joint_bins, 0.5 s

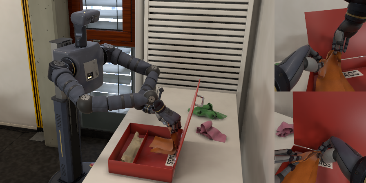R joints 74 25 -71 68 -116 56 -139, 711 -80 946, -4 30 -95, 99 13 0, 0, tips 16 43 123, 21 56 126, 4 54 124, -13 49 122, -28 51 109. L joints 72 18 -103 93 -14 -76 137, 654 -18 926, 69 -34 -63, -72 -39 -58, 0, tips 15 -40 124, 20 -54 127, 4 -50 126, -13 -47 121, -28 -49 109. Torso joints 682. Base. Camera 1306 -1437 1747, -48 79 -38, 86 52 0

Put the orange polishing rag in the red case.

112 144 136 145 142 98 96 0 128 128 128 128 128 128 128 128 128 128 128 128 128 128 128 137 141 119 136 128 155 115 0 128 128 128 128 128 128 128 128 128 128 128 128 128 128 128 128 128 128 128
